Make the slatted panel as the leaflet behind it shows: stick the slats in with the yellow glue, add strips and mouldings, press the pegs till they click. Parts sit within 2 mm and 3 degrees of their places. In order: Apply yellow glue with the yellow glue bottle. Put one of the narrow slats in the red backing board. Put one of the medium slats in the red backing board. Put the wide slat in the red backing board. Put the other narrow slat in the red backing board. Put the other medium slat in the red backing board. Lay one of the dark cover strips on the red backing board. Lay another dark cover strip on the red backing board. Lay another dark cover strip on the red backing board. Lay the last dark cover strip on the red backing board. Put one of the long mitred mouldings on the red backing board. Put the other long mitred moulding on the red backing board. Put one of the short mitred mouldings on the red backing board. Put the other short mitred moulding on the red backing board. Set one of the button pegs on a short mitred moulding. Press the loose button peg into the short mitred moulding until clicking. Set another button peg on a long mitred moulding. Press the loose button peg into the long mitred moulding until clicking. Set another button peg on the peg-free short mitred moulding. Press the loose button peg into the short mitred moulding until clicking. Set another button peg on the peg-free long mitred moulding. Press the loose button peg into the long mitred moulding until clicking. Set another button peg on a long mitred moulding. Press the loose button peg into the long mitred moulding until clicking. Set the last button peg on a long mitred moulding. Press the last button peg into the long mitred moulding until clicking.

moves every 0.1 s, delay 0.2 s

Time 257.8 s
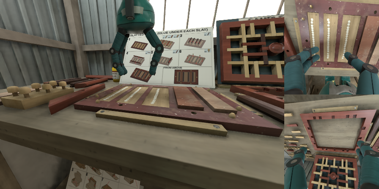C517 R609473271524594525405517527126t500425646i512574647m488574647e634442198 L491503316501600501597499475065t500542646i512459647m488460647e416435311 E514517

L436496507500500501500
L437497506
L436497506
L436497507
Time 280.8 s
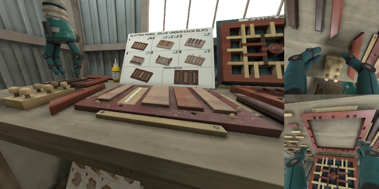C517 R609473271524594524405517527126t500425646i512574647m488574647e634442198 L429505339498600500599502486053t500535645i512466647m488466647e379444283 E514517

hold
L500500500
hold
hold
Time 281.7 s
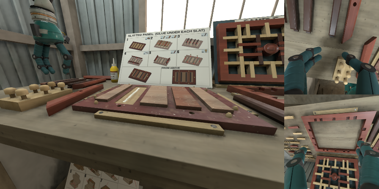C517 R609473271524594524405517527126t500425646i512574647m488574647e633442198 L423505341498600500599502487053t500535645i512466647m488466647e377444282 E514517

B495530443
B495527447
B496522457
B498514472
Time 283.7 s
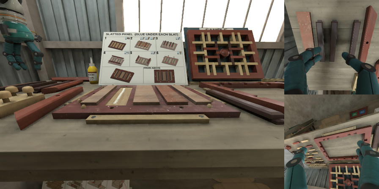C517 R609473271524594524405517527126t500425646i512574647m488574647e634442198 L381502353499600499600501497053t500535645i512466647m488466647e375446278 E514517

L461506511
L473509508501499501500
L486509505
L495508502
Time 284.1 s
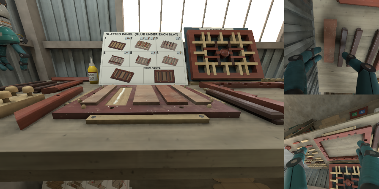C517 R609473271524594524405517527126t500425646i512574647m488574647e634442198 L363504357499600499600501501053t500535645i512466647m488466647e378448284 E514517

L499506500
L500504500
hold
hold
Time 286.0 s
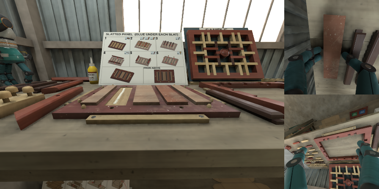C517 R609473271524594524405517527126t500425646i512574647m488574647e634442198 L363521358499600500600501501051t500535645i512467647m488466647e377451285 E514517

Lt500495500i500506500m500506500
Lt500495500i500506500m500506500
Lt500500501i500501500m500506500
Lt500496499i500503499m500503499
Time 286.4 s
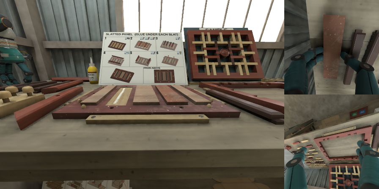C517 R609473271524594524405517527126t500425646i512574647m488574647e634442198 L363521358499600500600501501042t500531646i512472647m488472647e377451285 E514517

Lt500491498i500506498m500505498
Lt500487497i500509498m500508498
Lt500488497i500508498
Lt500488497i500509498m500508498
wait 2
L501488500
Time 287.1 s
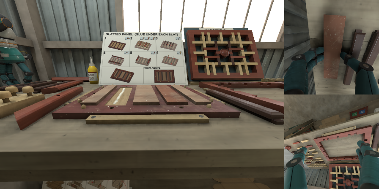C517 R609473271524594524405517527126t500425646i512574647m488574647e634442198 L363521358499600500600501501040t500530645i512473647m488473647e377451285 E514517

L505475499
L520464494
L537462488
L551470484
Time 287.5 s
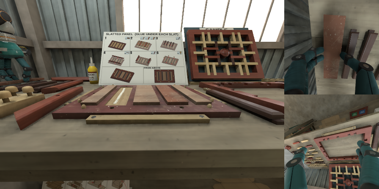C517 R609473271524594524405517527126t500425646i512574647m488574647e634442198 L367512357499600500600501501040t500530645i512473647m488473647e376449282 E514517

L558483482
L562494481
L563499481
L564502481
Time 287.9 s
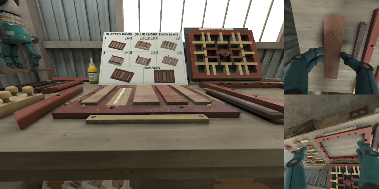C517 R609473271524594524405517527126t500425646i512574647m488574647e634442198 L391503349498600501600502501040t500530645i512473647m488473647e374446276 E514517

L564504481499500498500
L564504481
L563504481
L563504481500500499500e513497521
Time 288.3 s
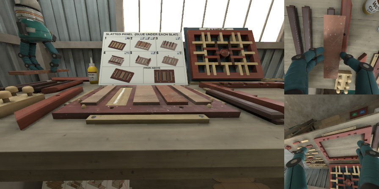C517 R609473271524594524405517527126t500425646i512574647m488574647e634442198 L418504340499600500600501501040t500530645i512473647m488473647e375446279 E514517

L563504481e517495525
L563503481e522494529
L563504481
L563504481500499498500
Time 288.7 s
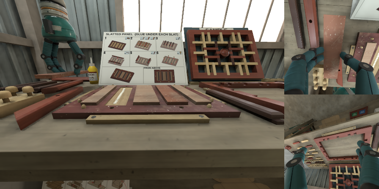C517 R609473271524594524405517527126t500425646i512574647m488574647e634442198 L445506332499600501600501501040t500530645i512473647m488473647e383444290 E514517

L562505481
L560506482500500499500e540496533
L555507483
L544508486
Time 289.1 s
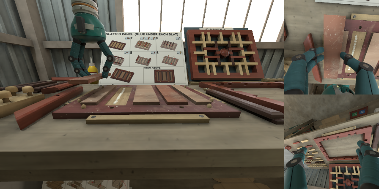C517 R609473271524594524405517527126t500425646i512574647m488574647e634442198 L471508323500600501600500501040t500530645i512473647m488473647e399443305 E514517

L532509490
L519509494
L509509497
L503507500
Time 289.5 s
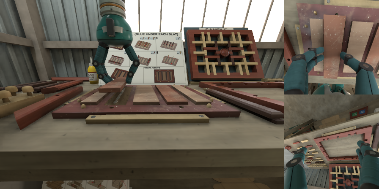C517 R609473271524594524405517527126t500425646i512574647m488574647e634442198 L486511319500600501600500501040t500530645i512473647m488473647e412444312 E514517

hold
L500501500
hold
hold
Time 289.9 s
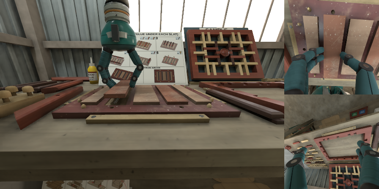C517 R609473271524594524405517527126t500425646i512574647m488574647e634442198 L487513318500600501600500501040t500530645i512473647m488473647e412444313 E514517

hold
L499504500
L499508500
L500508500
L500504500
L500501500
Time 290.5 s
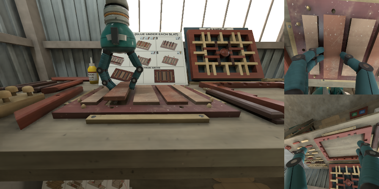C517 R609473271524594524405517527126t500425646i512574647m488574647e634442198 L487516318500600501600500501040t500530645i512473647m488473647e412446313 E514517

hold
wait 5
L500499500
L500498500
hold
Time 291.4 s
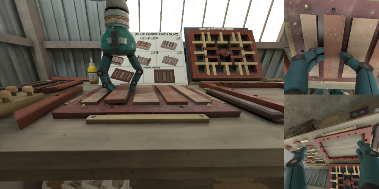C517 R609473271524594524405517527126t500425646i512574647m488574647e634442198 L487516318500600501600500501040t500530645i512473647m488473647e412446313 E514517

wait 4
Lt500494499i500504499m500504499
Lt500501500i500501500m500501500
Lt500502500i500498500m500499500
Lt500502500i500497500m500497500
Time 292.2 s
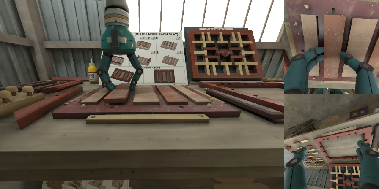C517 R609473271524594524405517527126t500425646i512574647m488574647e634442198 L487516318500600501600500501042t500531646i512473647m488472647e412446313 E514517

Lt500502500i500497500m500496500
Lt500501500i500496500m500496500
hold
hold
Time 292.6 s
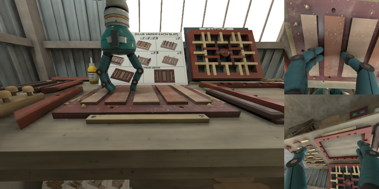C517 R609473271524594524405517527126t500425646i512574647m488574647e634442198 L487516318500600501600500501047t500533646i512469647m488469647e412446313 E514517

hold
hold
L498489501
L491477503e491488492
L473474509e475488483
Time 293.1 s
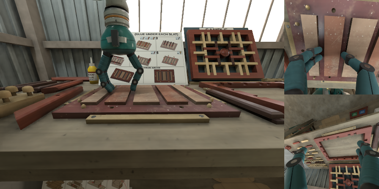C517 R609473271524594524405517527126t500425646i512574647m488574647e634442198 L486514319500600500600500501049t500533646i512468647m488468647e412445313 E514517

L454478515e460494474
L442484518e455499468
L439489519
L439493520499500501500
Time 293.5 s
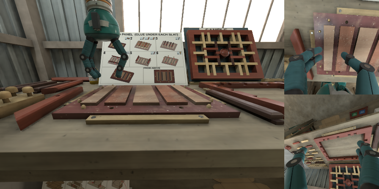C517 R609473271524594524405517527126t500425646i512574647m488574647e634442198 L469505324501600501600499501049t500533646i512467647m488468647e397442303 E514517

L438495521
L439496520500500502500
L438496520
L438496520
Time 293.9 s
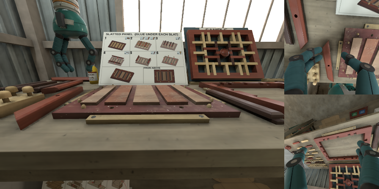C517 R609473271524594524405517527126t500425646i512574647m488574647e634442198 L443502333500600500600500501049t500533646i512467647m488468647e382444289 E514517

L438496520
L439496520
L439496520
L439497520500501502500
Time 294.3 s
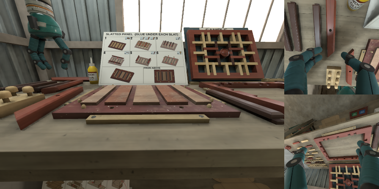C517 R609473271524594524405517527126t500425646i512574647m488574647e634442198 L416500342500600500600500501049t500533646i512467647m488468647e376445279 E514517

L439499520
L442501520
L446503518
L458507514
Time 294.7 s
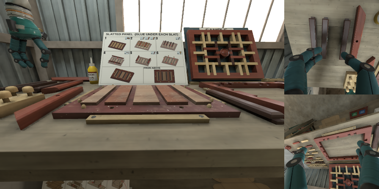C517 R609473271524594524405517527126t500425646i512574647m488574647e634442198 L390500351499600499600501501049t500533646i512467647m488468647e375446278 E514517

L471510510
L484511506
L494510503
L500507501
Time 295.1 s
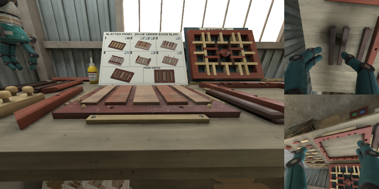C517 R609473271524594524405517527126t500425646i512574647m488574647e634442198 L376503356498600499600502501049t500533646i512467647m488468647e376447281 E514517

hold
L500501500
L500501500
hold
hold
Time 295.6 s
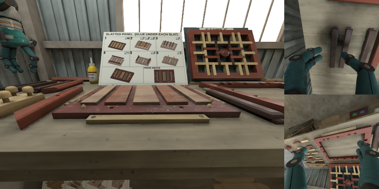C517 R609473271524594524405517527126t500425646i512574647m488574647e634442198 L376505356498600500600502500049t500533646i512467647m488468647e376448281 E514517

hold
L501505500t500495500i500505500m500505500
L502511501
L503518502500500501500t500495500i500505500m500505500
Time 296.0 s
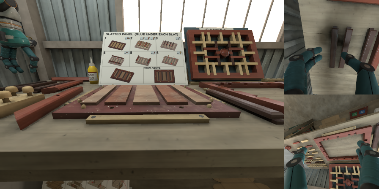C517 R609473271524594524405517527126t500425646i512574647m488574647e634442198 L376506356498600500600502500047t500532646i512468647m488469647e376448281 E514517

L504522502500501501500t500495500i500505500m500505500
L503521501t500497499i500502499m500502499
L501517500t500494499i500505499m500505499
L500513500t500498500i500502500m500502500
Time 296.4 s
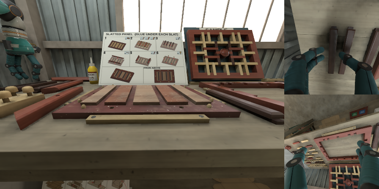C517 R609473271524594524405517527126t500425646i512574647m488574647e634442198 L378515357497600500600503499035t500526645i512474647m488474647e376449282 E514517

L500509500t500495499i500504499m500504499
L500505500t500499500i500501500m500501500
L500502500t500502501i500500501m500499501
L500502500t500503501i500499501m500499501
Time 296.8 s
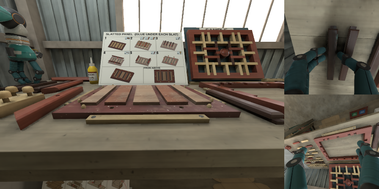C517 R609473271524594524405517527126t500425646i512574647m488574647e634442198 L378519356497600500600503500027t500522645i512478646m488478646e376450282 E514517

L500502500
hold
hold
hold
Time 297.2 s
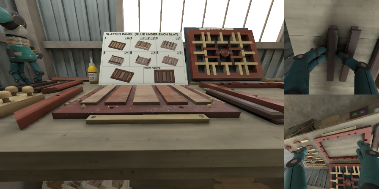C517 R609473271524594524405517527126t500425646i512574647m488574647e634442198 L378520356497600500600503500031t500524645i512477647m488477647e376450282 E514517

Lt500495500i500505500m500505500
hold
Lt500495500i500505500m500505500
Lt500495500i500505500m500505500
Lt500499500i500505500m500505500
Lt500497499i500503499m500503499
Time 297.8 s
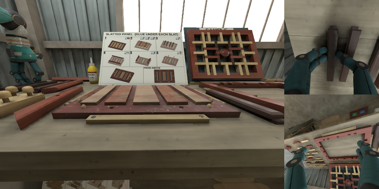C517 R609473271524594524405517527126t500425646i512574647m488574647e634442198 L378520356497600500600503500020t500519646i512482647m488482647e376450282 E514517

Lt500492497i500506498m500506498
Lt500486494i500508496m500508496
Li500509496m500509496
Lt500486495i500510497m500510497
Li500510497m500510497
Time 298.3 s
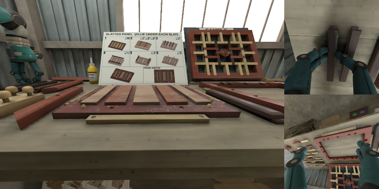C517 R609473271524594524405517527126t500425646i512574647m488574647e634442198 L378520356497600500600503500018t500518645i512483646m488483646e376450282 E514517

hold
Li500511496m500511496
L500493500
L502480500
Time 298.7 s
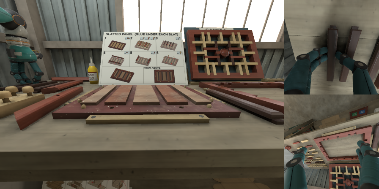C517 R609473271524594524405517527126t500425646i512574647m488574647e634442198 L378520356497600500600503500018t500518645i512483647m488483647e376450282 E514517

L513468496
L532461491
L549466486
L559478484
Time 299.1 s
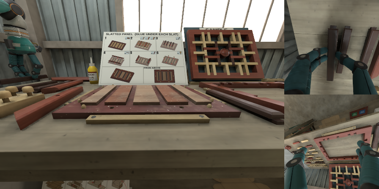C517 R609473271524594524405517527126t500425646i512574647m488574647e634442198 L384508355497600500600503500018t500518645i512483646m488483647e376448280 E514517

L563490482
L566497482
L567501482498499499500
L566503482e513500521
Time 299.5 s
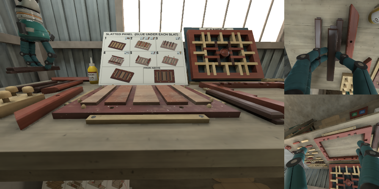C517 R609473271524594524405517527126t500425646i512574647m488574647e634442198 L411501347496600500600504500018t500518645i512483646m488483647e376447281 E514517

L566504482e517498524
L566503482499500500500e521498528
L566504482e526500532
L565504482499500499500e530502533
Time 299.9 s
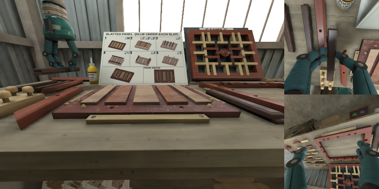C517 R609473271524594524405517527126t500425646i512574647m488574647e634442198 L439503339496600499600504500018t500518645i512483646m488483647e384446291 E514517

L566504482e536501534
L566503482e541501534
L565504483e544501532
L562507483499500500500e548500529
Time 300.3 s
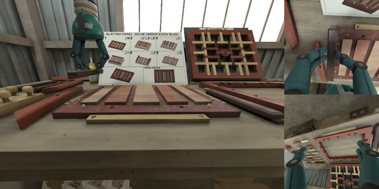C517 R609473271524594524405517527126t500425646i512574647m488574647e634442198 L467504331496600498600504500018t500518645i512483646m488483647e399447306 E514517

L554508485
L543509488
L529509492
L515509496
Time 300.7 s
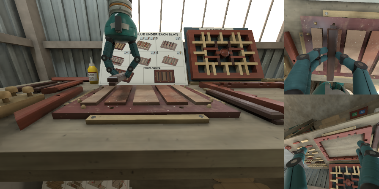C517 R609473271524594524405517527126t500425646i512574647m488574647e634442198 L490508324496600497600504500018t500518645i512483646m488483647e418448316 E514517

L506508499
L502506500500500499500
hold
hold
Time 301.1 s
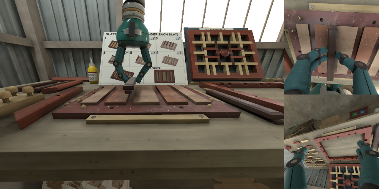C517 R609473271524594524405517527126t500425646i512574647m488574647e634442198 L495511323496600497600504500018t500518645i512483646m488483647e422449318 E514517

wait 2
L500505500
L500509500501499501500
L500509500
L500506500
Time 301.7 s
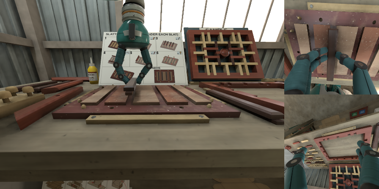C517 R609473271524594524405517527126t500425646i512574647m488574647e634442198 L495513323497600497600503500018t500518645i512483646m488483647e422450318 E514517

L500504500
L500503500
hold
hold
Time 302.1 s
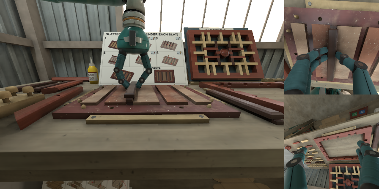C517 R609473271524594524405517527126t500425646i512574647m488574647e634442198 L495515323496600498600504501018t500518645i512483646m488483647e422451318 E514517

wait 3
Lt500494498i500505498m500506498
Lt500499500i500501500m500501500
Lt500501500i500499500m500498500
Lt500503500i500497500m500497500
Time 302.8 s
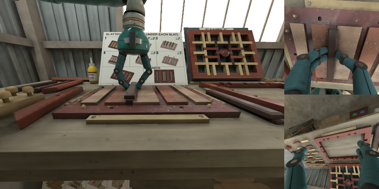C517 R609473271524594524405517527126t500425646i512574647m488574647e634442198 L495515323496600498600504501019t500518645i512482647m488483647e422451318 E514517

Li500497500m500497500
hold
hold
hold
